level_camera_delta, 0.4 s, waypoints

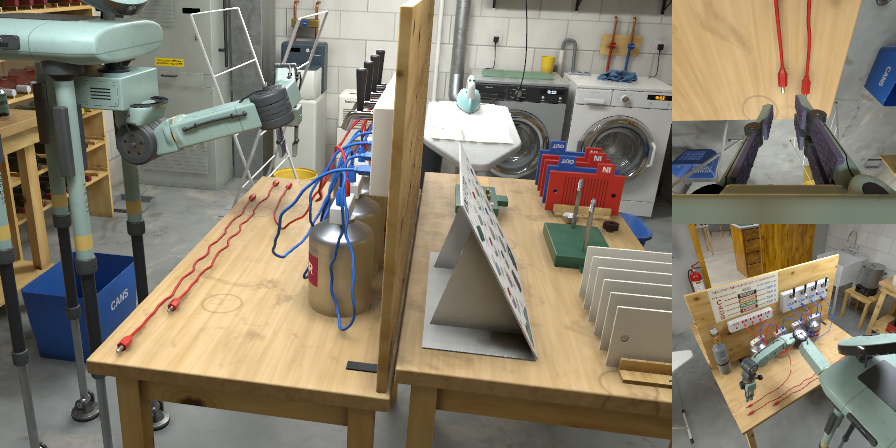R -134 531 2011, 3 99 17, -98 0 19, 27. Base. Camera 1458, 1 36 93, 100 -3 0

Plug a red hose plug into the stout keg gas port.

R499608484495498500500 B500500500
